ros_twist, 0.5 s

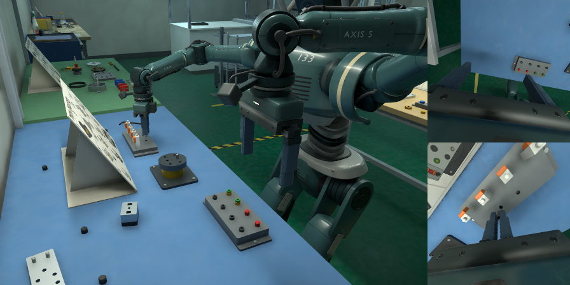R 469 -390 63, 0 0 -100, -50 -87 0, 7. L 441 370 291, 0 0 -100, 0 -100 0, 110. Base. Camera 731 790 556, -38 -82 -42, -91 42 1

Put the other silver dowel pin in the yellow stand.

right_twist: {linear: {x: -0.003, y: 0.207, z: 0.065}, angular: {x: 0.00, y: 0.00, z: 0.00}}
right_gripper: {position: 0.000}
left_twist: {linear: {x: 0.000, y: 0.000, z: 0.000}, angular: {x: 0.00, y: 0.00, z: 0.00}}
left_gripper: {position: 0.110}
cmd_vel: {linear: {x: 0.000, y: 0.000}, angular: {z: 0.000}}
